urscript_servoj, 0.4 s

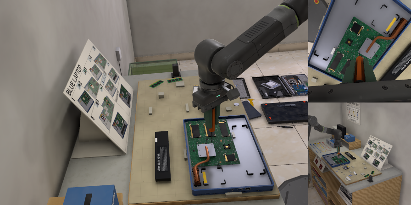R joints -52 42 71 0 67 80, 458 405 132, 0 0 -100, 46 89 0, 17. Torso joints 473. Base. Camera 226 1138 724, 42 -72 -55, -89 -44 -10
servoj([-0.9090, 0.7384, 1.2419, -0.0007, 1.1644, 1.3881])
rq_move(216)
set_torso([0.473])
set_base([0.000, 0.000, 0.0000])

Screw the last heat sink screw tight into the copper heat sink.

servoj([-0.9107, 0.7389, 1.2435, -0.0051, 1.1612, 0.4812])
rq_move(255)
